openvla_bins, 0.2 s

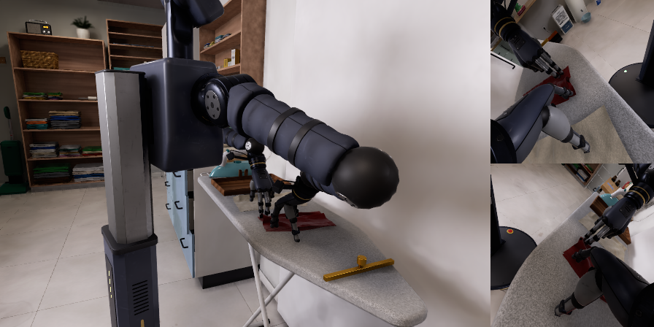R 121 204 866, 0 98 18, -45 -16 88, 96, tips 15 -12 123, 23 105 124, 6 106 126, -10 40 66, -21 39 59. L 45 156 1044, -7 94 34, -36 -35 87, 96, tips 15 12 123, 24 -104 125, 6 -105 126, -10 -40 66, -21 -39 59. Base. Camera 1289, 3 -97 -23

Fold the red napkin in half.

128 128 128 128 128 128 255 128 128 128 128 128 128 128 128 128 128 128 128 128 128 128 128 128 128 128 128 128 255 128 128 128 128 128 128 128 128 128 128 128 128 128 128 128 128 128 128
